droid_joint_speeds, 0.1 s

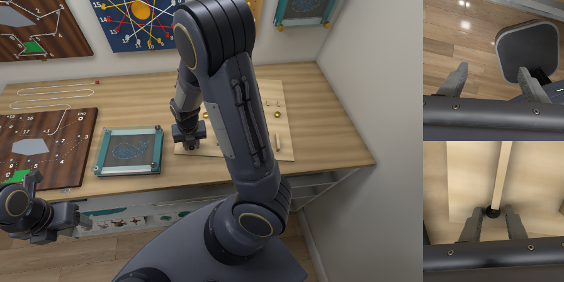R joints -27 38 -35 120 1 27 23, 388 -210 22, 0 0 -100, -43 -90 0, 32. L joints -3 9 6 131 -29 47 10, 311 200 121, 0 0 -100, -35 -94 0, 72. Torso joints 512. Base. Head -36 58. Camera 28 -40 691, 43 -31 -85, -59 -81 0

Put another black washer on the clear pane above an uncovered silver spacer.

[0.02, 0.01, 0.01, -0.02, 0.00, 0.01, -0.01, 0.73, 0.00, 0.00, 0.00, 0.00, 0.00, 0.00, 0.00, 0.34, 0.000, 0.000, 0.000, 0.00, 0.00, 0.00]
